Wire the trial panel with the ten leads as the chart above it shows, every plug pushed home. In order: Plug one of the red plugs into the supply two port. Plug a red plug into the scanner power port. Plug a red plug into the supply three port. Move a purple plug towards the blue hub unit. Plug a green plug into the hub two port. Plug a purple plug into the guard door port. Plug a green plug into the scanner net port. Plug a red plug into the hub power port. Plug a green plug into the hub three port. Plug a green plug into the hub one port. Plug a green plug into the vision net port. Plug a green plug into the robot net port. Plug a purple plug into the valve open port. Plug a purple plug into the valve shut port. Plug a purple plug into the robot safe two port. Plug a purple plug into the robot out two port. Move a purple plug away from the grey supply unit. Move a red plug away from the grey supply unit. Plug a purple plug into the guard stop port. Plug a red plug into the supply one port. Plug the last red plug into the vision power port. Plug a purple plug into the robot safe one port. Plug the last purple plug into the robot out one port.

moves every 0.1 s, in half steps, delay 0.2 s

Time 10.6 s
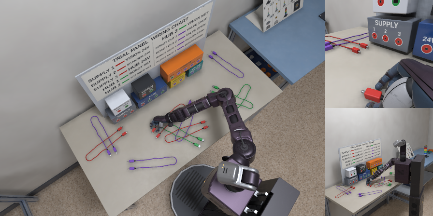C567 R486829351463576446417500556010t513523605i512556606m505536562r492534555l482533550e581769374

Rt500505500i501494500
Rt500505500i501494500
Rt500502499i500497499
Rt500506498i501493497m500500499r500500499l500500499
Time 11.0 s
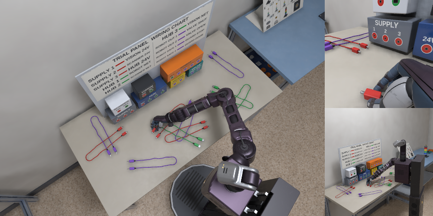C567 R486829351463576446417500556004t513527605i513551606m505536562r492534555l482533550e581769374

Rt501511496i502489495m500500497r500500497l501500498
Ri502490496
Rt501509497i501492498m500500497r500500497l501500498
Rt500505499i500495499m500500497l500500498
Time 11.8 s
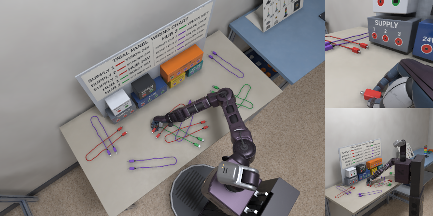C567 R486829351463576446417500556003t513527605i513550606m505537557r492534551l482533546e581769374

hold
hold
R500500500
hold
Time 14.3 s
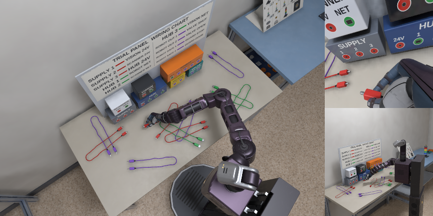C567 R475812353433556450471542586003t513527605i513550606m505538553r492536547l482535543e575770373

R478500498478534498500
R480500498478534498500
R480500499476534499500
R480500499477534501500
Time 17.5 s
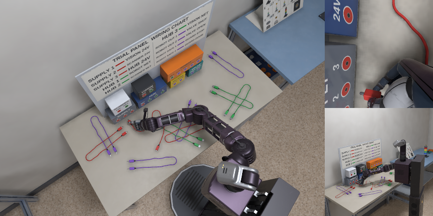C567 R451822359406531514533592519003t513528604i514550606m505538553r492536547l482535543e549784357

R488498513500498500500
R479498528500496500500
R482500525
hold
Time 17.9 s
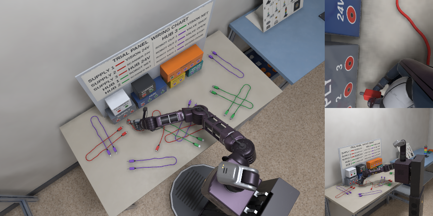C567 R449822362406531513533592520003t513528604i514550606m505538553r492536547l482535543e547783356

R499498498
hold
hold
R497498499497502499500t501510497i501489496
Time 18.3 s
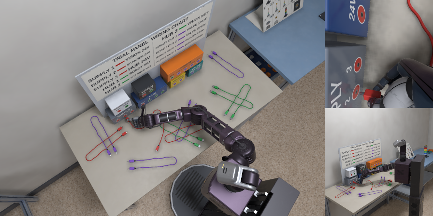C567 R448822363406531512533592520003t513528604i514550606m505538553r492536547l482535543e546783356

R496496500494504496500t501511497
hold
hold
hold
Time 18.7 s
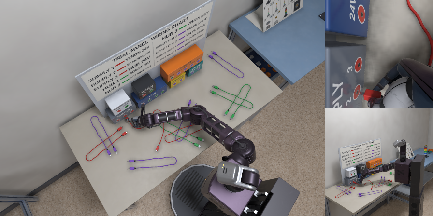C567 R447822364406533513535592517003t512528604i513549606m505538553r492536547l482535543e546782356

hold
hold
R500498500499502498500
R497498503497502499500i502488496
R494498507496504500500
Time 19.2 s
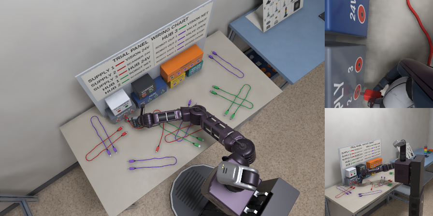C567 R447822364407533513535592517003t512528605i513549606m505538553r492536547l482535543e545782355

R494500507494504500500t502512496
R494498507494502500500
R496498506494502500500
Rt503514496i502485495
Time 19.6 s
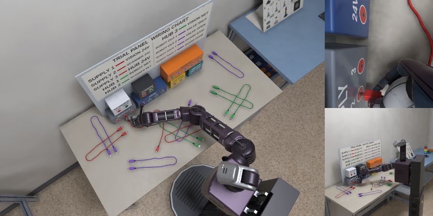C567 R447822365407534514536592513003t512528605i514549606m505538553r492536547l482535543e544781355

R496500502t503516494i502483493
Rt503518494i503481492
Rt504521492i504478490
Rt505523491i505476489
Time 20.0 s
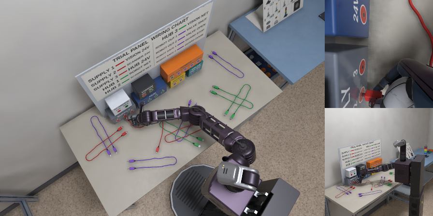C567 R446822366407534514536593510002t510529604i513550606m505538553r492536547l482535543e543781355

R496498502498502501500t506526489i505473487
R495498504493504503500t506526488i505473486
R492496507486506503500
R490498513480506504500
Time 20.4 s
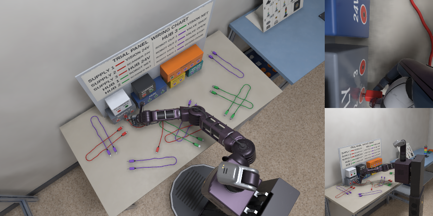C567 R446822366407534514536593509001t509530604i513550606m505538553r492536547l482535543e543781354

R488498513480506504500
R487498516482508503500
R488498513488506503500
Rt512522491
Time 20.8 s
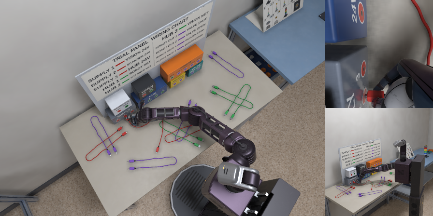C567 R445822367407534513534594496000t506532603i513550606m505538553r492536547l482535543e542781354

R490498508
hold
Rt514522491
Rt511516494i504478490
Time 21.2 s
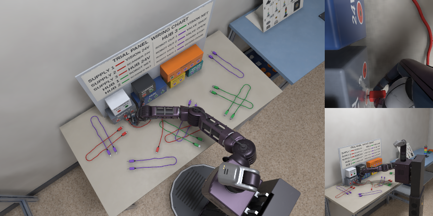C567 R445822368407535514534594491000t504533602i513550606m505538553r492536547l482535543e542781354

R495498504t504506499i501492498
R498500501t500499500i500501500
R502502495506498504500t500497500i500502500
R505502491510496509500t501495500i500504499
R508502488519492514500t505490501i499507499m500498503r500498502l501498502
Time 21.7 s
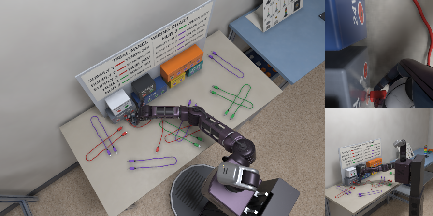C567 R445821368407534514533594492002t503530602i513553606m505538553r492536547l482535543e543781354

R507500486524490516500t508490501i499505499m500499503r500499502l500499502
R505500487525490518500t507494502i500502500m500499506r500498505l500499505
R504500488519490516500t504499501m500500504r500500504l500499504
R501500493513494510500i500499500r500499503l500500503
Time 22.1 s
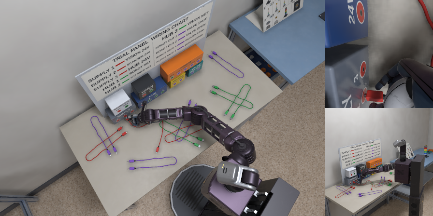C567 R446822366403522512523597507014t510520604i512558605m505536557r492535550l482534546e548785356

Rt501501500m500500502r500500502
Rl500500502
Rm500500502r500500502
Rm500500502l501500502
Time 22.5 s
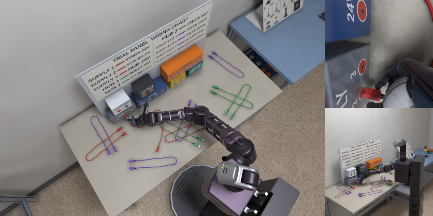C567 R446822365402517511519597513013t512521604i513558605m505536560r492534554l482533550e550786356

Rl501500501
hold
Rm500501501
hold
Rl500499500
hold
R501498497504500498500
R499500498514498492500
R499500498523498486500l500501500
R497500497527498482500
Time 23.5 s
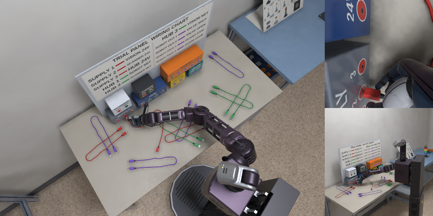C567 R446822365402518511519597513013t512521604i513558605m505537562r492534555l482532551e550786356

R499498498524498484500
R499498498
R499498498505500496500
Rl500500499
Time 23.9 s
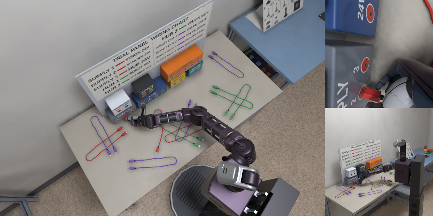C567 R446822366404525512528592528013t512521604i513558605m505537562r492534555l482533550e546784355

Rt500504500i500495500
hold
Rt500504500i500495500
Rt500504500i500495500
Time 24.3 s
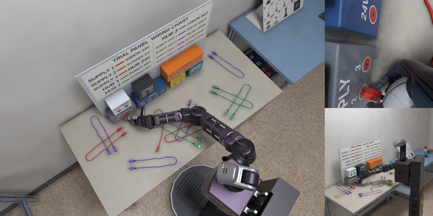C567 R446822366405527513529591530012t512522604i513557605m505537562r492534555l482533550e546784355

Rt500504500i500495500l500500501
Rt500504500i500499500
Rt500502500
Rt500504499i501492498
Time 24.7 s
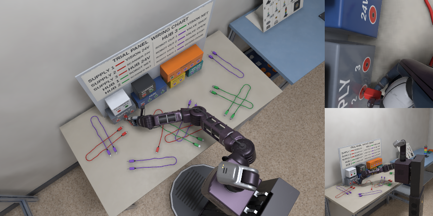C567 R446822366405527513530591530004t512527604i513552606m505537562r492534555l482533550e546784355

Rt501508497i502487496m500500497r500500498l500500498
Rt501512496i502485495
Rm500500497r500500497l501500498
Rm500500497l501500498
Rr500500498
Rm500500497r499500498l500500498
hold
Rm500500498r500500498l500500498
R501498497496500502500m500500498r500501498
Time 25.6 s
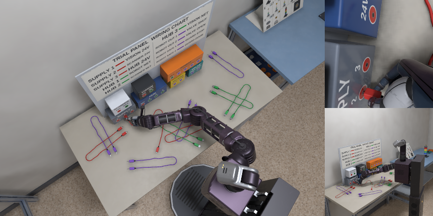C567 R446822366405527513530591530002t512528604i513550606m505537556r491534550l482533546e546784355

R499496498492502501500
R499496498487502501500m500500498r500501498l500501499
R499496498487502499500
R499496498489502500500
hold
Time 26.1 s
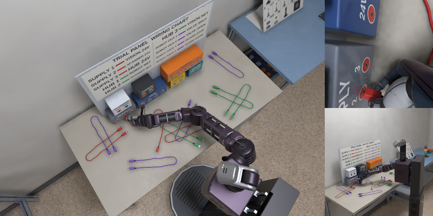C567 R446822366405527512530592524002t512528604i513550606m506537554r492535548l482534544e546783355

Rr500501499l500501499
hold
hold
R498498501492502501500t502514495i503484494
R496498502484504502500t503522491i505476489
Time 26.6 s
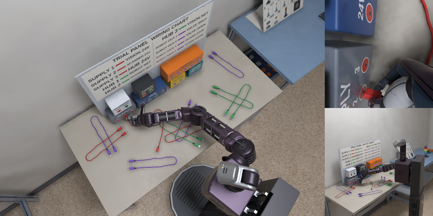C567 R446822366405528512530593521002t512528604i513550606m506537553r492536547l482535543e546783355

R494498507477506503500t504524490i505474488
R491498510476508504500
R490498513476508504500
R489498515480506504500t506523490i505474487
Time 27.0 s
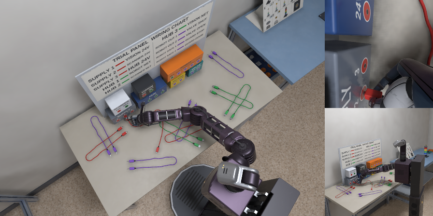C567 R445822366405528511529595509001t510529604i513549606m506537553r492536547l482535543e545783355

R488498513488504503500
hold
hold
R496500502t506517494i504479491
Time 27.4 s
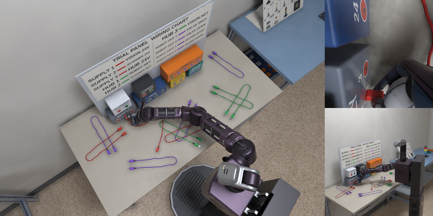C567 R445822367405528511528596497000t508531603i513550606m506537553r492536547l482535543e544783354

R499500498t502506499i501493498
R500500496t500499500i500501500
R501500493t500497500i500503500
R504498494t500495500i500504500
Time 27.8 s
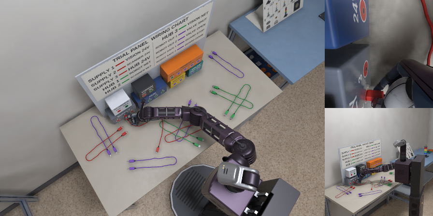C567 R445821367405528511528596496001t507530604i513551606m506537553r492536547l482535543e545783355

R511496495t503489500i500510499m500500502r500500503l500500501
R525492498t504492500i500507499m500499506r500499503l500498505
R540486497t504495501m500500505r500498506l500499503
R555478486498498501500m500500505r500500503
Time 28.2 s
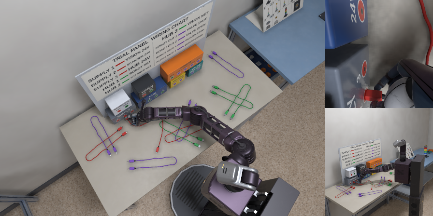C567 R445821367405528512528596497010t508524604i513556606m506537554r492536547l482535543e546783355

R563468474494494502500i500499500m500500504r500500503l501499502
R562456457487488505500t501500500l501499503
R559442444482482509500
R556436432479478511500r500500502
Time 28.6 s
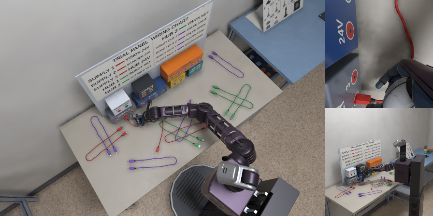C567 R457817364404527509527596495017t512519605i513560605m506537561r492535553l482533547e559784363

R554434426477478512500l500500501
R551432425475476512500
R551432425475476512500r500499501e549486519
R551432425473474513500
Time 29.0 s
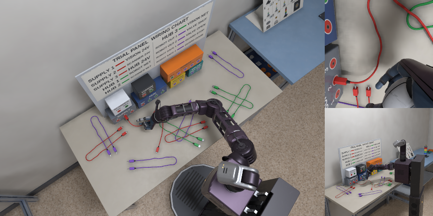C567 R468804351402520493521596484016t512519604i513560605m506536562r492534555l482533550e570783367

R551432425473474513500
R550434426475476512500
R546438432479478511500
R536452444482482509500
